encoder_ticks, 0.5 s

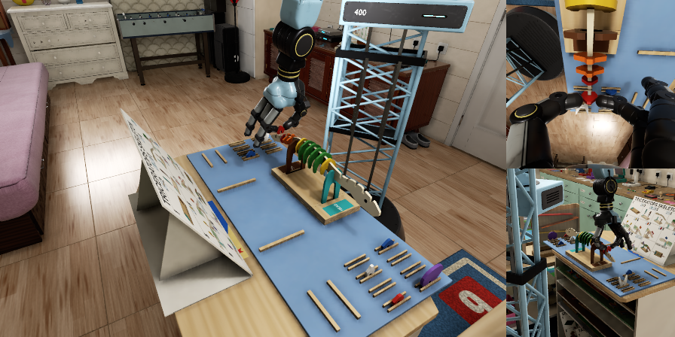R joints 6 52 -14 129 14 5 6, 463 -192 919, -12 -14 -98, 81 -58 -1, 20, tips 0 -25 159, 30 95 176, 0 18 160, -30 95 176. Torso joints 727. Base. Camera 1263 129 1348, -74 -38 -56, -46 89 -1
2119,2635,1889,3514,2210,2105,2114,20,0,-25,159,30,95,176,0,18,160,-30,95,176,727,0,0,2048

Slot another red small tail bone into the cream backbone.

2127,2656,1898,3502,2211,2099,2114,5,0,-19,156,30,95,176,0,10,156,-30,95,176,727,0,0,2048
